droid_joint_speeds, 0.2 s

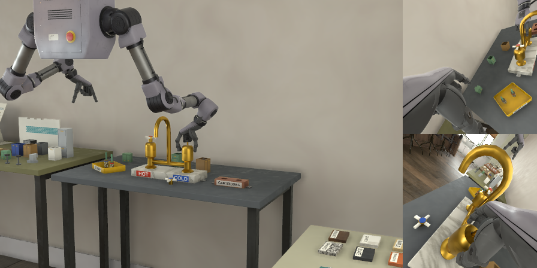R joints 13 15 78 52 -95 -93, 434 -285 147, 0 0 -100, -4 100 0, 65, tips 15 7 124, 24 87 126, 5 86 125, -11 40 66, -27 38 60. L joints -6 36 132 45 -80 -5, 414 304 358, 0 0 -100, -85 53 0, 71, tips 15 12 123, 26 -105 125, 5 -44 74, -11 -40 66, -27 -38 59. Torso joints 713. Base. Camera -1669 -1419 561, 88 45 -14, 45 -89 0

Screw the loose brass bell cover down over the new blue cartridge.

[0.00, 0.00, 0.00, 0.00, 0.00, 0.00, 0.42, 0.000, 0.015, 0.000, 0.001, -0.019, 0.000, 0.000, -0.015, 0.000, 0.000, 0.000, 0.000, 0.000, 0.000, 0.000, 0.00, 0.00, 0.00, 0.00, 0.00, 0.00, 0.26, 0.000, 0.000, 0.000, 0.000, 0.000, 0.000, 0.000, 0.000, 0.000, 0.000, 0.000, 0.000, 0.000, 0.000, 0.000, 0.000, 0.000, 0.000, 0.00]
